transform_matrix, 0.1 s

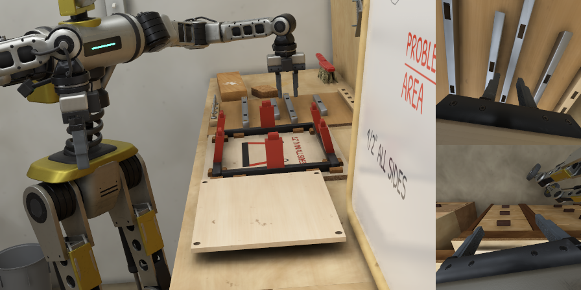R 359 -301 158, 0 0 -100, -77 64 1, 110. L 241 588 65, -2 2 -100, 80 60 0, 36. Base. Camera 1305 -1032 492, -62 73 -28, 78 62 -10
right matrix: -0.642 -0.767 -0.005 0.359 -0.767 0.642 0.003 -0.301 0.001 0.006 -1.000 0.158; gripper: 0.110
left matrix: -0.602 0.798 -0.020 0.241 0.798 0.602 0.019 0.588 0.027 -0.005 -1.000 0.065; gripper: 0.036
base: 0.000 0.000 0.000

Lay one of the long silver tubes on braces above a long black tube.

right matrix: -0.642 -0.767 -0.005 0.359 -0.767 0.642 0.003 -0.301 0.001 0.005 -1.000 0.158
left matrix: -0.603 0.798 -0.003 0.239 0.798 0.603 0.006 0.598 0.006 0.001 -1.000 0.057
